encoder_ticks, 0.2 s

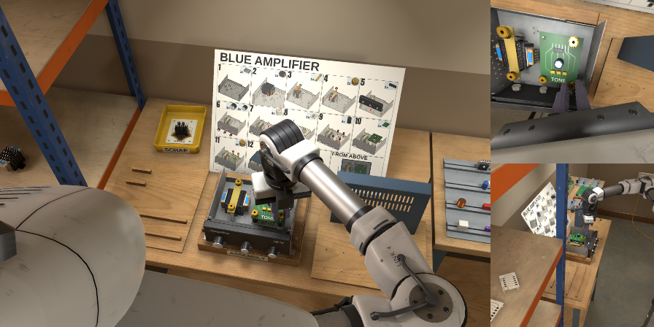R joints 75 93 -90 121 -88 88 -155, 645 -102 95, 1 0 -100, 36 -93 0, 13. Torso joints 676. Base. Camera 75 -190 961, 61 17 -77, 21 -98 -4
2899,3105,1026,3425,1049,3053,284,13,676,0,0,2048

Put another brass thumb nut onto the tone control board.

2898,3102,1021,3425,1044,3050,284,7,676,0,0,2048
